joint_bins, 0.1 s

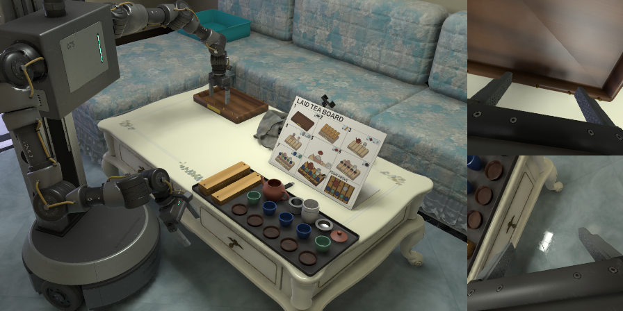R joints 19 16 -17 95 -60 -67 75, 558 -188 547, 47 14 -87, 13 -99 -9, 110. L joints 60 77 -112 55 -42 20 -40, 291 764 529, 0 -1 -100, 88 -48 0, 109. Torso joints 545. Base. Camera 1032 -1145 1505, -28 79 -54, 94 33 0

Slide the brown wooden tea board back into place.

128 128 128 128 128 128 128 255 120 122 128 120 135 132 131 252 128 128 128 128
